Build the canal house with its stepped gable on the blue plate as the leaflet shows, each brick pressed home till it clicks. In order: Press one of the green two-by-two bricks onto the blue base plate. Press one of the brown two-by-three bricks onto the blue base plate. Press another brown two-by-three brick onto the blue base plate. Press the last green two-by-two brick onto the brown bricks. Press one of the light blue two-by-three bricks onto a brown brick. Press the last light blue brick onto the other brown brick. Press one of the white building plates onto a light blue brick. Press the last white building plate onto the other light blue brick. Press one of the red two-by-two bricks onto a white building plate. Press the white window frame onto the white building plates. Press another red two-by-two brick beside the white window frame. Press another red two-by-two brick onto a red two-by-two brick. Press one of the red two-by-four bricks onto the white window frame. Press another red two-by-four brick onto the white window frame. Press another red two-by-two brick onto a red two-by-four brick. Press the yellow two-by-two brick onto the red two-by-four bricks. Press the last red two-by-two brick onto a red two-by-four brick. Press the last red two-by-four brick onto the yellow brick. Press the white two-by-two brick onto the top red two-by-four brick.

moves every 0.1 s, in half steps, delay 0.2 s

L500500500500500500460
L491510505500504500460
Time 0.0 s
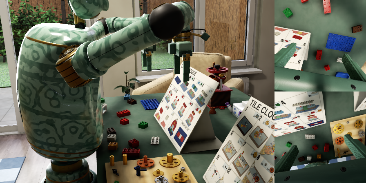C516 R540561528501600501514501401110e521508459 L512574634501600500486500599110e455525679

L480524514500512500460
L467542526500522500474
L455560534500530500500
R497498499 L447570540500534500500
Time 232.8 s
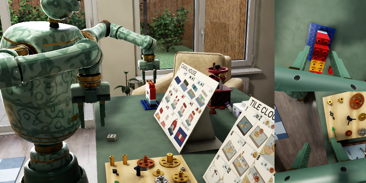C516 R465583474500600500598500518049e401536442 L515604675500600500599500515048e454530709

L500476500
L504456500500496500500
L516460502500486500500
L530474506500476500500
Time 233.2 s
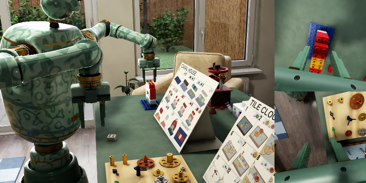C516 R465583474500600500598500518049e402536442 L516599675500600500599500516048e453529709

L545490506500468500500
L552500508502464499500
L555504509502464499500
L555506509502464499500
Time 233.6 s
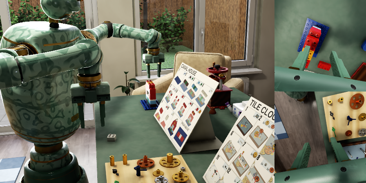C516 R465583474500600500598500518049e402536442 L525596676500600500592500538048e460533708

L555508505502462499500
L556508500501462497500
L555506492501464497500
L551504483502464499500
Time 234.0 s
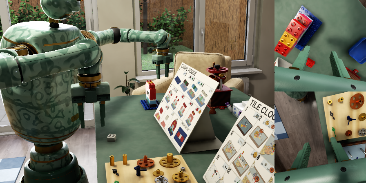C516 R465583474500600500598500518049e401536442 L537598677500600500578500563048e470542704

L542506471501464497500
L534512459501464497500e538518475
L521518453502464499500e530514478
L512524453499464498500
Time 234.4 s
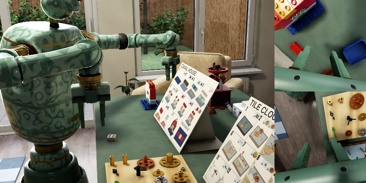C516 R465583474500600500598500518049e402536442 L547600671500600500557500582048e480549698

L504532454499464498500
L499534458500464500500
L496534456500462500500
L496534456499464498500
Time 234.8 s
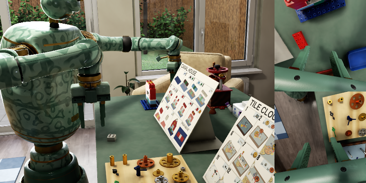C516 R465583474500600500598500518049e402536442 L548606660500600500532500595048e484552694

L494536457499464498500
L492536458500464500500
L494536462500466500500
L495536465499468498500
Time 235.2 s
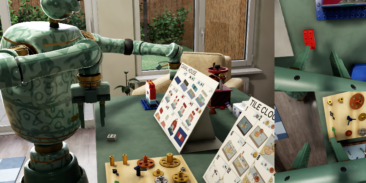C516 R465583474500600500598500518049e402536442 L547614651500600500505500600048e487556691

L496530474499472498500
L498522484500480500500
L497514493500490500500
hold
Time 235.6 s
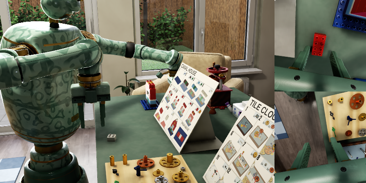C516 R465583474500600500598500518049e402536442 L547621645500600500484500599048e489559688

L498498501500500500500
hold
L500502500
L502518499
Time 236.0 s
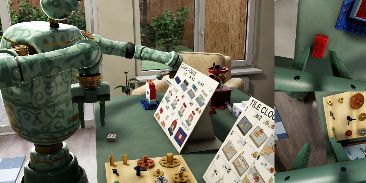C516 R465583474500600500598500518049e402536442 L546622645500600500482500598048e489560688

L502534499499500498500
L502540499
L501538502497500499500
L500524500
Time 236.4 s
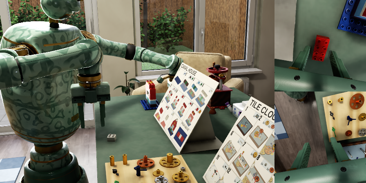C516 R465583474500600500598500518049e402536442 L547628644500600500482500598048e489562687

hold
L500498500
L500498500500500500460
L500498500500500500460
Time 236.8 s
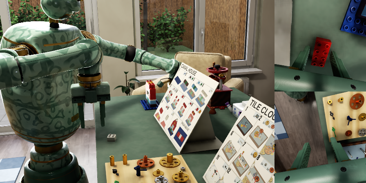C516 R465583474500600500598500518049e402536442 L547631644501600499482501598048e489563687

L500498500500500500463
hold
L498496501
L498484501500504500500
L498470501500510500500
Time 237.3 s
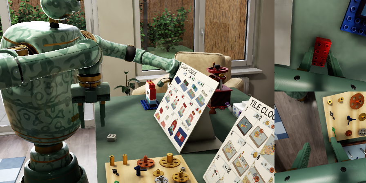C516 R465583474500600500598500518049e402536442 L547631644500600499482501598030e489563687

L498460501500520500500
L494458502500528500500
L491456505501534502500
L490456508501536502500
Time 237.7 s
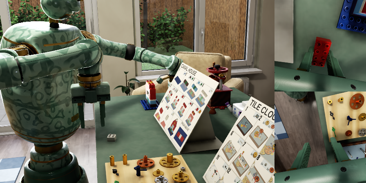C516 R465583474500600500598500518049e402536442 L547624645501600499493501600030e488560689

L488456509500534500500
L485456510500536500500
L483460511501536502500
L483460511499536503500
